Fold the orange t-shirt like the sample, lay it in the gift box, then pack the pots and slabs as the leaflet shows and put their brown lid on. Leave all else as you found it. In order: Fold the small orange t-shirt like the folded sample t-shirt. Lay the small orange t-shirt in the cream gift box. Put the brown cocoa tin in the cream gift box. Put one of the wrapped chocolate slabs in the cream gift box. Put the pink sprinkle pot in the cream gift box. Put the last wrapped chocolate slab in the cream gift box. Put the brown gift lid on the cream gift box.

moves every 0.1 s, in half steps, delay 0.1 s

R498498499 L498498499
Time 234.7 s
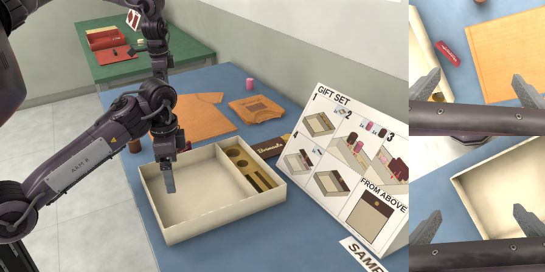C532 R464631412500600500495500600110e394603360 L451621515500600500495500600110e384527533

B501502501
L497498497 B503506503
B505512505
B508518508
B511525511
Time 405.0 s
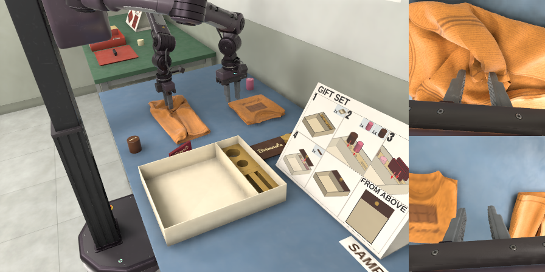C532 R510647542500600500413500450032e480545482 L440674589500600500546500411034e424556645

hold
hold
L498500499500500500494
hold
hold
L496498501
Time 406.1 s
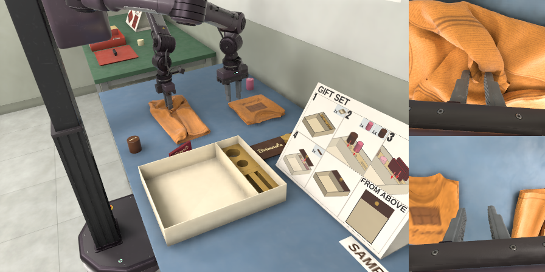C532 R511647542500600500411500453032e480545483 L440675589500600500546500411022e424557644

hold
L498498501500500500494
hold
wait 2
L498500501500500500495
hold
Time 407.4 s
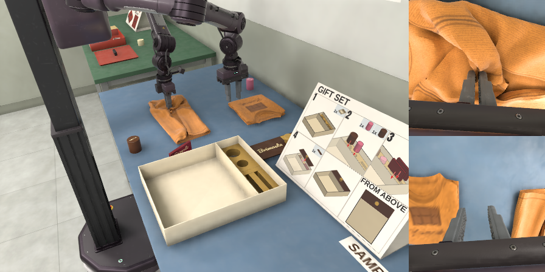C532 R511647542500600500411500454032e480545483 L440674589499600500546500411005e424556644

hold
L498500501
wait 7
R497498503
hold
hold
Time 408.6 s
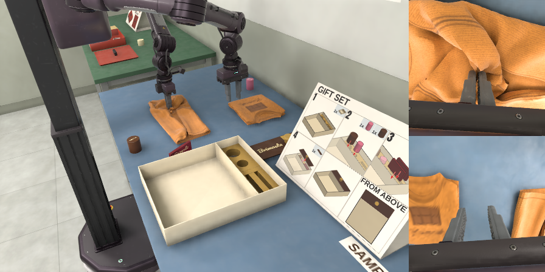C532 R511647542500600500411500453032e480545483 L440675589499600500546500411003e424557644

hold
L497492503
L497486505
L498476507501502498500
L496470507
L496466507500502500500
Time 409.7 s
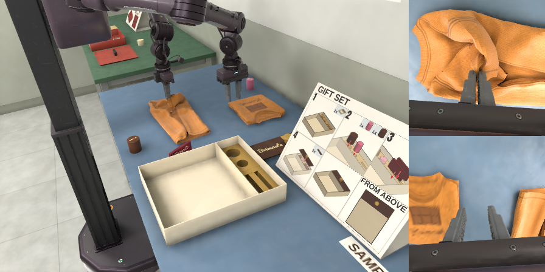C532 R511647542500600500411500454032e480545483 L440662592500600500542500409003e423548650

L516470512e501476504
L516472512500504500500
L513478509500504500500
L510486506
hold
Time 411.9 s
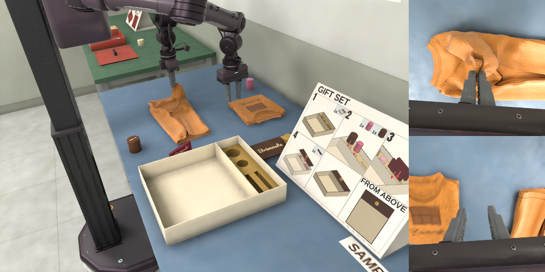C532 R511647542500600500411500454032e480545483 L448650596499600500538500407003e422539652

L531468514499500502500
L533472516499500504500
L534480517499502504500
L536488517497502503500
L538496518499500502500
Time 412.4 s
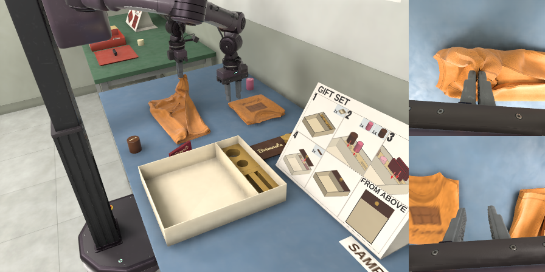C532 R511647542500600500411500453032e480545483 L457643601496600499538500407003e423534652

L541504520499500502500
L541508522499500502500
L543512521499500502500
L543514521499500502500e523508471
L539518520499500502500
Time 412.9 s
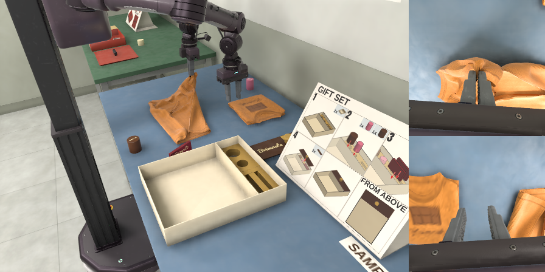C532 R511647542500600500411500454032e480545483 L470645606492600497538500407003e427535647

L536518517499500502500
L532524516
L529528515
L525534514
L520538513
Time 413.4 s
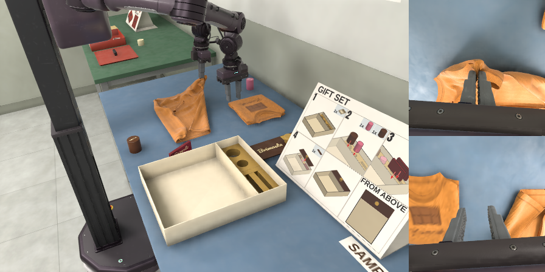C532 R511647542500600500411500454032e480545483 L480651610490599496538500407003e430539641

L519538509
L514536506
L508528506
L504518505
L501508502
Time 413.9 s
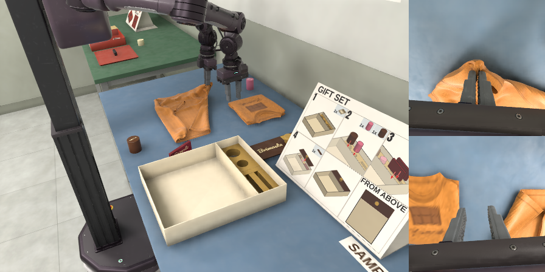C532 R511647542500600500411500454032e480545483 L485661613490599496538500407003e433547634

hold
hold
hold
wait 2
R492498500500496500506
R484498500500492500511
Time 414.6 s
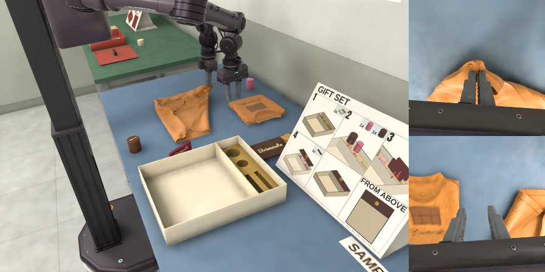C532 R511647542500600500412500453032e480545483 L486662613491599496538500407003e433548633

R477500498499484498500
R472502497499478498516
R466502499500474500500
R465504500500472500505e503492503
R463506500500470500500e500496500
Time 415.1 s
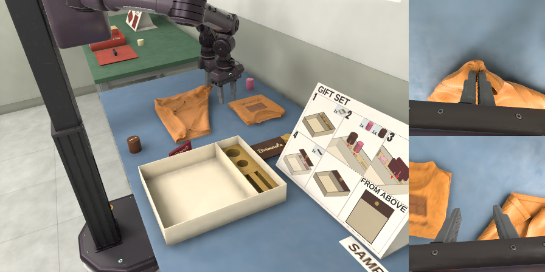C532 R504648542500600500422500437054e479545481 L485662613491599496538500407003e433548633

R463506500500468500500
R462508498500468500500
R464510498500470500500
R464508498500470500500
R465508500500470500500 L496498501
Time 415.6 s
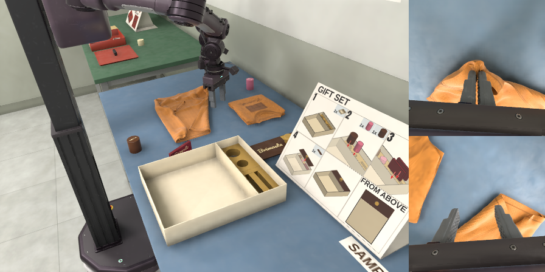C532 R495651542500600500444500417054e479544479 L485662613491599496538500407003e433548633

R466510499500468500500
R466512499500468500500
R466512499499470498500e503500512
R466512497499470498500
R466512499500470500500
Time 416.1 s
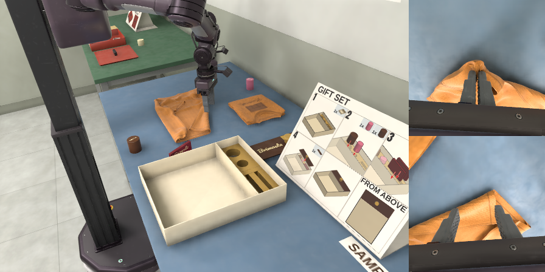C532 R485654541501600500473500404054e479545479 L485662613491599496538500407003e433548633

R466512499500470500500
R466512497500468500500
R463514496498468501500
R464514498500470500500
R464516498500470500500
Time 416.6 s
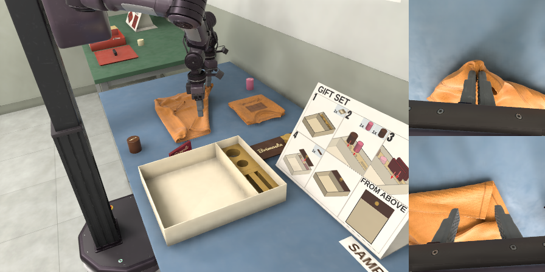C532 R477658541500600500500500400054e479546480 L485662613491599496538500407003e433548633

R466518497500470500500
R470522498500470500500
R477526498500470500500
R483530499500472500500e503508520
R491540498500482500500
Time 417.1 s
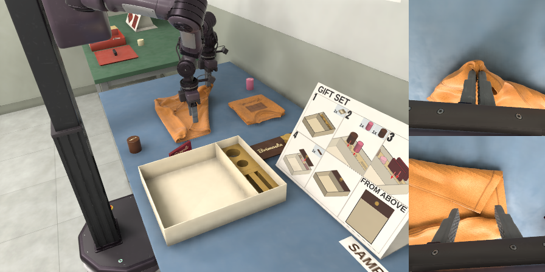C532 R470665540500600500529500404054e479548482 L485662613491599496538500407003e433548633

R498546501500492500500
R498544499
R498534499
R498518499
hold
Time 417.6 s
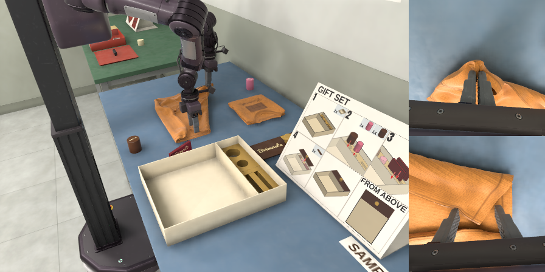C532 R470676540500600500534500406054e478554486 L485662613491599496538500407003e433548633

hold
R498498501499500498492
hold
R496500501
hold
hold
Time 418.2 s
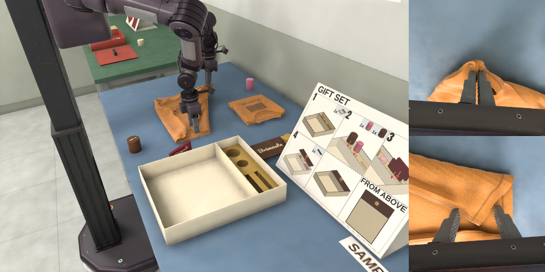C532 R469676540501600499534499406046e478554486 L485662613491599496538500407003e433548633

hold
R498498501500500500492
hold
hold
hold
R498498501500500500492
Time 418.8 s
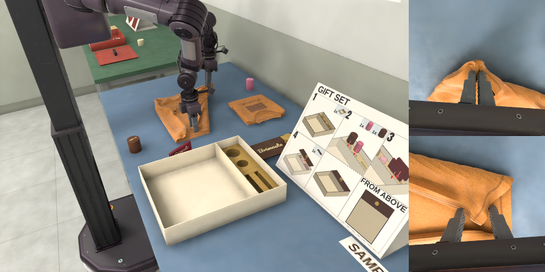C532 R469676540501600499534499406038e478554486 L485662613491599496538500407003e433548633

hold
hold
hold
R498500499500500500492
hold
hold
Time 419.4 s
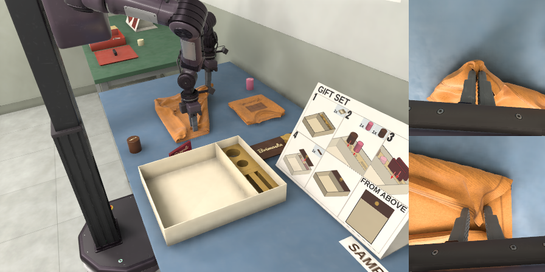C532 R469676540500600500534500406022e478554486 L485662613491599496538500407003e433548633

R498498501
R498498501500500500493
hold
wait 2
R498500501500500500494
hold
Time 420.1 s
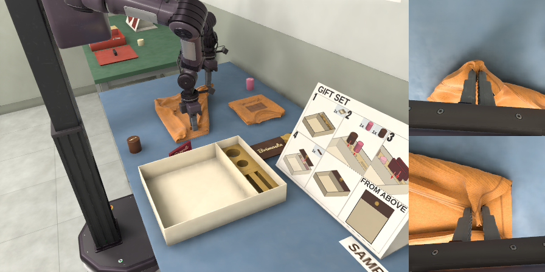C532 R470676540500600500534500406009e478554486 L485662613491599496538500407003e433548633

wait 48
R498498501500500500495
hold
hold
hold
hold
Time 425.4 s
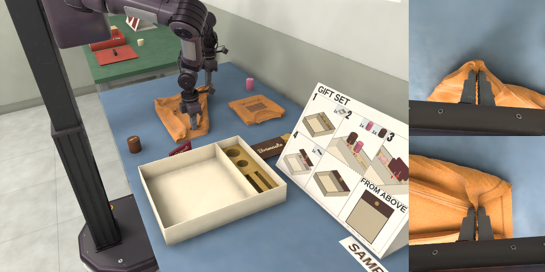C532 R470676540500600500534500406003e478554486 L485662613491599496538500407003e433548633

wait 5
R499492498 L496496499
R503484497 L494492500
R509474495 L492486500
R511468495 L489482499502500499500
R517464493499498498500 L489480497
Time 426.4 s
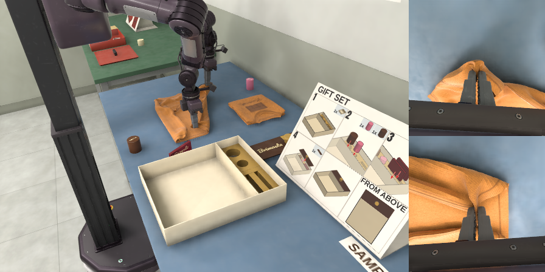C532 R472671539500600500534500406003e479551484 L484660613491600497538500407003e432546635

R521466494 L486478496
R528470494500500500500 L482476495499500498500
R532474495500502500500 L482476495
R537478498500504500500 L480476495
R541480499500506500500 L478474494501500498500
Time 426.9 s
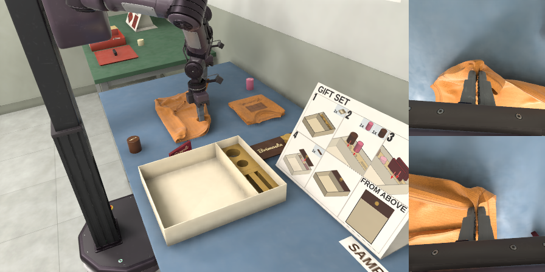C532 R480663537500600500534500406003e479546480 L480654611492600497538500407003e430542640

R543486498500506500500e505486509 L475474492
R540490501500506500500 L474476491
R535494505499506498500 L472476489501500498500
R530498504499506498500 L468478488
R524498504500506500500 L466482489501500496500
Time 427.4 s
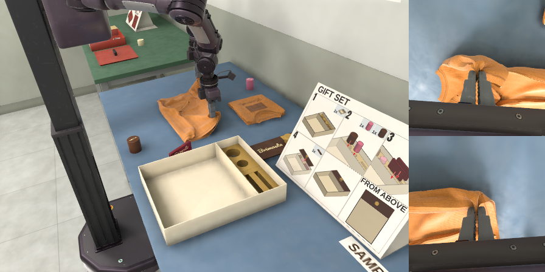C532 R490661538501600500529500404003e480544481 L475648609494600498538500408003e428538645

R518498503500504500500 L468484490
R511500503499504498500 L474488491e497488505
R507502502 L481490493502500499500e500492500
L488494495e498500501
hold
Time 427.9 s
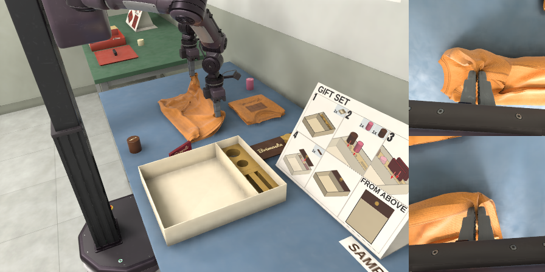C532 R495662538501600500525500403003e480544483 L468645606496600499539501408003e425535650

hold
hold
L498500501499502498500
hold
L496498501500500500500
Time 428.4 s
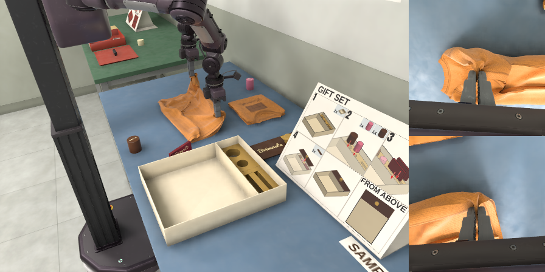C532 R494662538501600500525500403003e480544483 L468645606497600499538500407003e425535650

hold
L498498501
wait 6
L493502498
R499502498 L489504497499500498500
R501504498501498502500 L482508495
R499506498501496502500 L475512492501500498500
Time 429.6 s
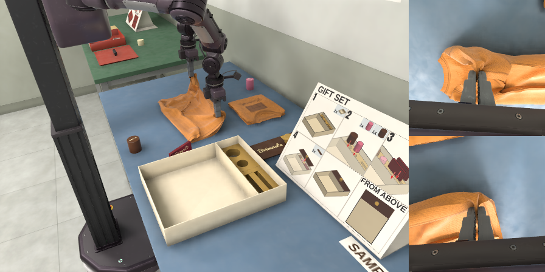C532 R495662538501600500526500403003e480544483 L467646606497600499538500408003e424535651

R499508496500494500500 L472516489
R501508496500494500500 L470518488501502496500
R501508496500494500500 L470518490
R499510496500494500500 L470520490
R498510494500494500500 L470522490499500498500e501510498
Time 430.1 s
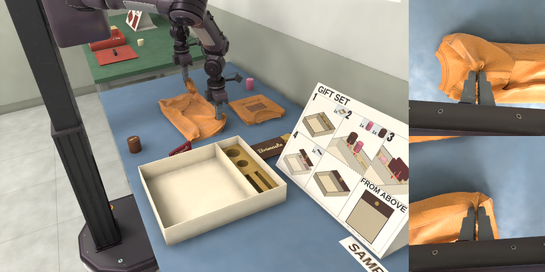C532 R495665537500600500530500405003e480545484 L461650603500600500538500407003e423538652

R498508494500492500500 L472522489
R496508495500492500500 L474522489
R495508495499492498500 L474524489
R494508493499492498500 L474526489
R495508495500492500500 L472526489
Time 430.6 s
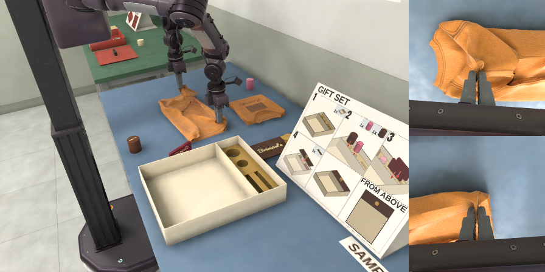C532 R495668536500600500537500407003e480546484 L454657600501600500538499407003e423542651

R495508495500494500500e495518497 L474526491
R494510493500494500500e495520495 L474526491
R494510493500494500500 L476526490
R495508495500492500500 L476526490
R495508495500494500500 L479524493
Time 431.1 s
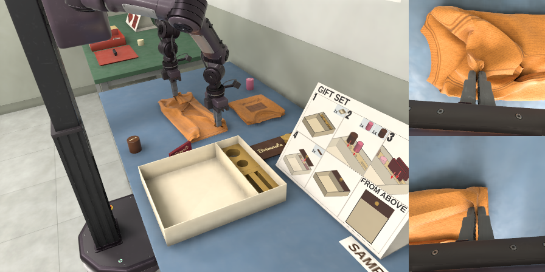C532 R494671534500600500543500410003e479549482 L447664597500600500538499407003e423547650

R495508495500494500500 L479522493
R495506497 L486516496
R496504499499498498500 L491510496
L494504500
hold
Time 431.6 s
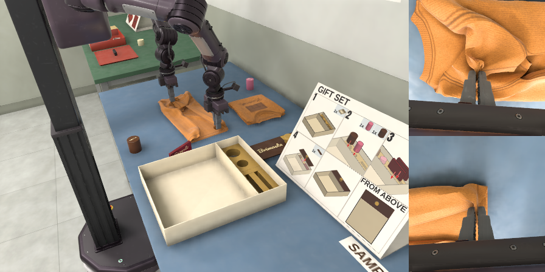C532 R493673534500600500547500412003e479550483 L443670596501600500538499407003e422551649

hold
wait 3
R499498498
hold
hold
hold
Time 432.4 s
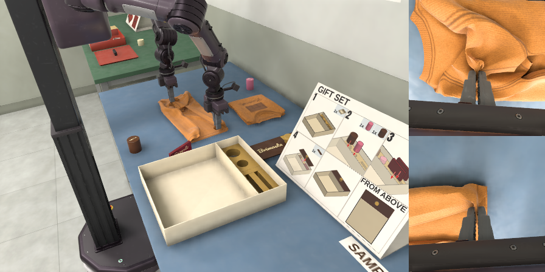C532 R494673533500600500547500412003e479550482 L443670596501600500538499407003e422551649

hold
hold
L498500499
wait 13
R498498501500498500516 L498498501500500500517
hold
R498498501500500500500
hold
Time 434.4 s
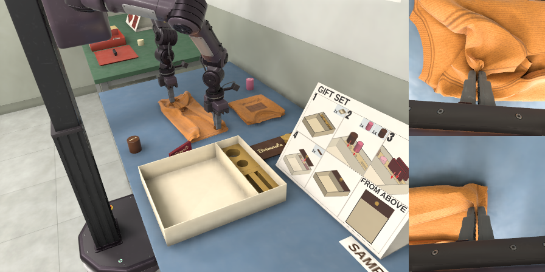C532 R494673533500600500548500412014e479550483 L443670595500600500538499407003e422551649

hold
hold
R498498501500500500520 L498500501500500500520
hold
hold
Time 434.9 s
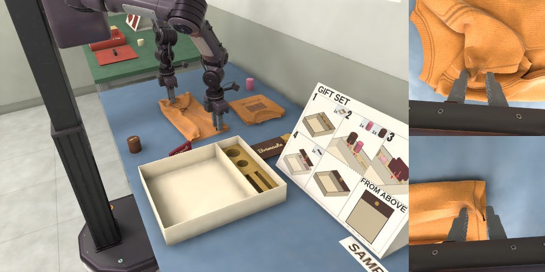C532 R494673533500600500547500412039e479550483 L443670596500600500538500407040e422551649

hold
R496498499500500500510 L496498501500500500510
hold
R498498501 L498498501
R496494499 L495498497
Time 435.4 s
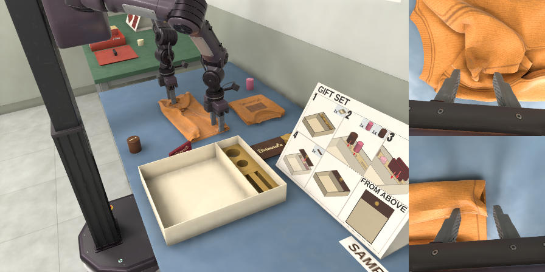C532 R493673533500600500547500412049e479550482 L443670596500600500538500407050e422551649

R491490498 L488494495
R489482497 L484490494
R489476497498500501500 L484486494502500499500
R490472503 L485482492503500497500
R493472510499500502494 L489480491503498495494
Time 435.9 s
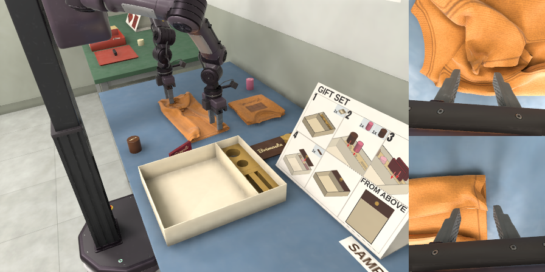C532 R492669533499600500548500412049e479548480 L440668594500600500538500407050e422551649

R494472514497500505500 L492480492501500496500
R492472523497498505488 L493480491501500496488
R492472529 L495480491503500495500
R493474533499500502500 L495478491
R496478538499500504500 L497478490501500496500
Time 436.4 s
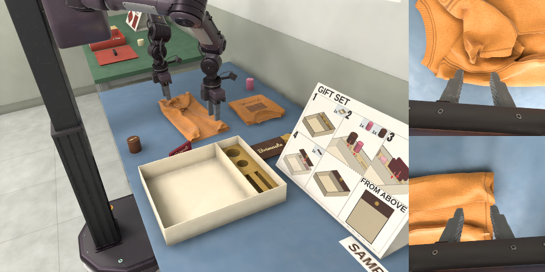C532 R490661539496600498548500412037e480545484 L439662591505600502538500408038e423549649

R499480542499500504500 L500478492501500496500
R501484539499500502500 L500482494501500498500
R500488531 L500486494501500498500
R499492517498500501500 L499492496
hold
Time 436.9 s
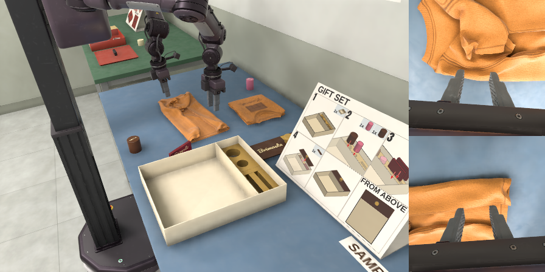C532 R491658548494600497548501412037e481545491 L439658590507600503538500408038e424547649

R498498501
hold
hold
hold
B500499500
B503491500
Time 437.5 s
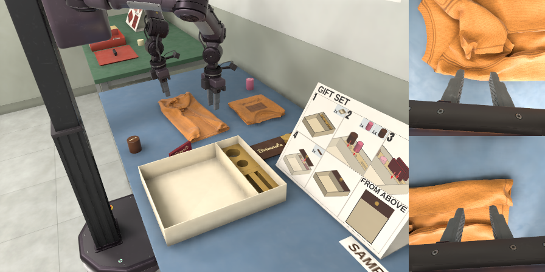C532 R491657549493600497548500412037e482544492 L439658589508600503538500408038e424547648

B506477501
B510464501
B511457501
B511458500
B509466501
